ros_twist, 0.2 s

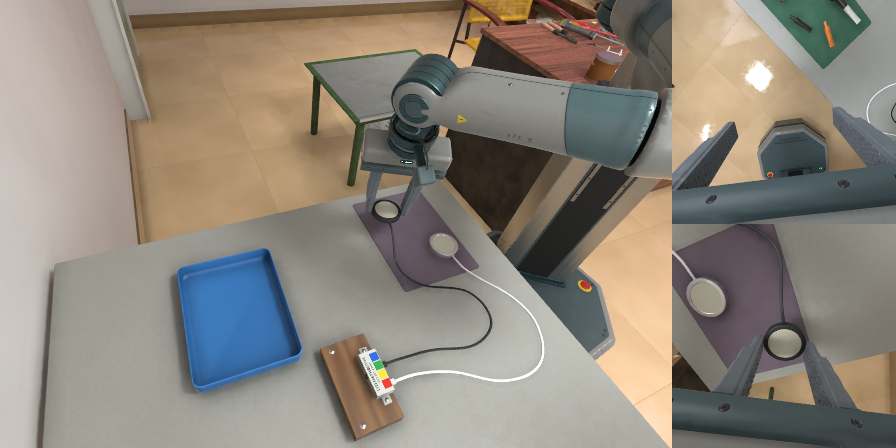R 385 -572 59, -20 -3 -98, 17 -99 0, 54. L 672 -21 313, 0 0 -100, 0 -100 0, 128. Camera 900 -586 542, -67 -10 -74, -24 97 9

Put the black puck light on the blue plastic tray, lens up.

right_twist: {linear: {x: 0.160, y: -0.120, z: 0.010}, angular: {x: -0.01, y: -0.01, z: 0.76}}
right_gripper: {position: 0.048}
left_twist: {linear: {x: 0.000, y: 0.000, z: 0.000}, angular: {x: 0.00, y: 0.00, z: 0.00}}
left_gripper: {position: 0.128}
